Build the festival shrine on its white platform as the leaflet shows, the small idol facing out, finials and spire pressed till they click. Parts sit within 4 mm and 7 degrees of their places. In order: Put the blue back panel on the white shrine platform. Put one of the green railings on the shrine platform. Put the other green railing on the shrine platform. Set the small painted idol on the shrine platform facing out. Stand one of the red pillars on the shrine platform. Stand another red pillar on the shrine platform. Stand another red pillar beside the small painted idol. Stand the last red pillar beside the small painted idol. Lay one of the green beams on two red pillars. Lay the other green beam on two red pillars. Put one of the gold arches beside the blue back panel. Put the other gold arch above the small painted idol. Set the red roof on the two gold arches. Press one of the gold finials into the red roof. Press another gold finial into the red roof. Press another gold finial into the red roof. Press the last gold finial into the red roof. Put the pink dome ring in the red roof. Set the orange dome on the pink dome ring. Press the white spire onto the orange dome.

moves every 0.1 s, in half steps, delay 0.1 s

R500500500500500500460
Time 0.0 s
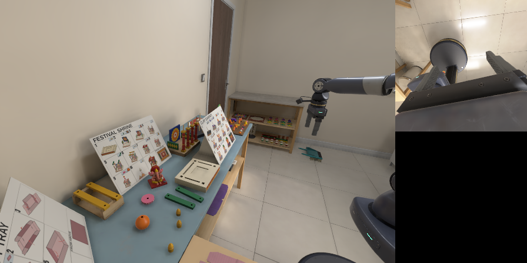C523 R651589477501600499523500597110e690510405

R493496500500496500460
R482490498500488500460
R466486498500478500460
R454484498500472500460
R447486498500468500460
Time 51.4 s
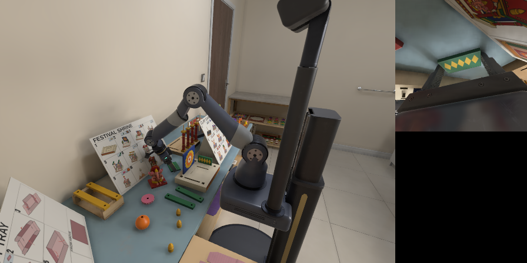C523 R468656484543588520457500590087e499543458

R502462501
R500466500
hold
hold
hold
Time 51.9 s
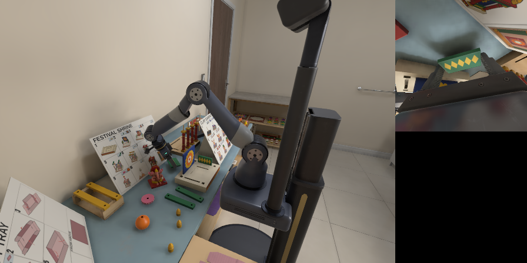C523 R468649484543588520457500590087e502539457

hold
R503488499503506507500
R500478496504514512500
R501474487504522517500
R504474479507526519500
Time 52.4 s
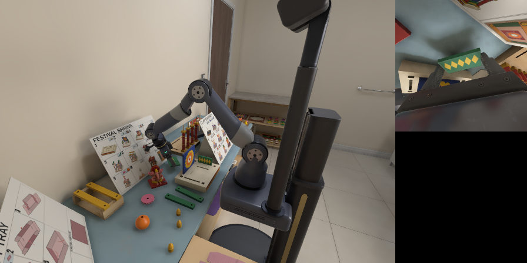C523 R468646483539590519464496593087e504536456

R503476469508528521500
R503480462508528521500
R505482458508528521500
R506484457508530521500
R504484455505530522500
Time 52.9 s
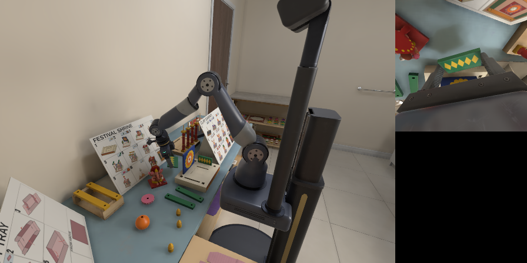C523 R468641474525595518492483598087e513527452

R503484457505528522500
R505484458508528521500
R505484458508530521500
R504484460508528521500
R503482457508528521500
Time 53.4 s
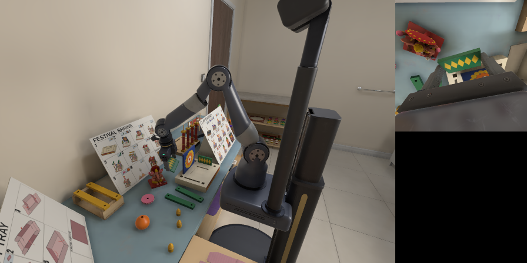C523 R469637462510597521524477594087e522521445

R505482458508528521500
R504484460506528520500
R504484460505530522500
R504484460507530523500
R506484459508528521500
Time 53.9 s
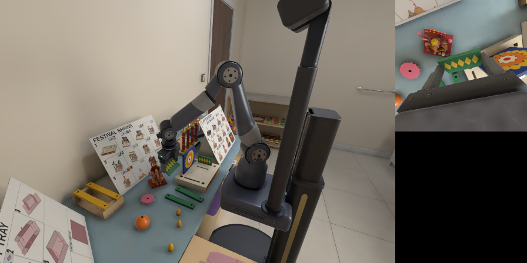C523 R469633450497596527553479582087e530516439

R505482458508528521500
R505482461508528521500
R505482461506530520500
R506484464506530520500
R508486468508530521500
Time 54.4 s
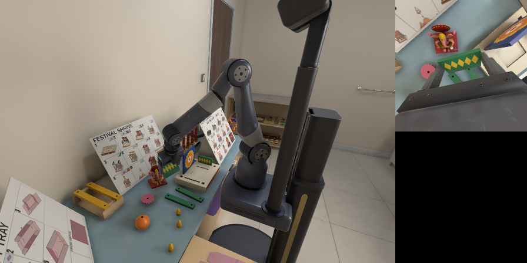C523 R470628439486592537577486563087e536514433

R513490475508530521500
R514492481508528521500
R517494487510528518500
R521496492512530515500
R526500500516530508500
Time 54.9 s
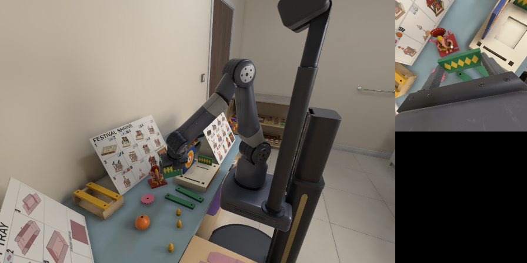C523 R474626433482585550592498538087e538514427

R529502506520530503500
R532504513520530498500
R536506518520532498500
R539508524522532499500
R540510527522530499500
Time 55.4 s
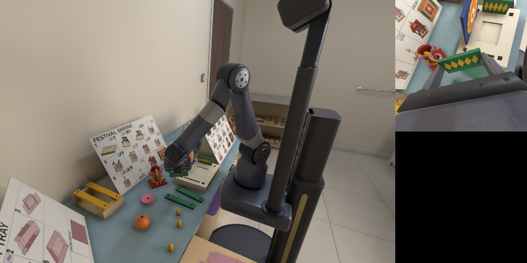C523 R482627435498573568600495509087e532518421

R541512528521530501500
R541512528519530500500
R542512526520530498500
R541514525522532499500
R532520520522532499500
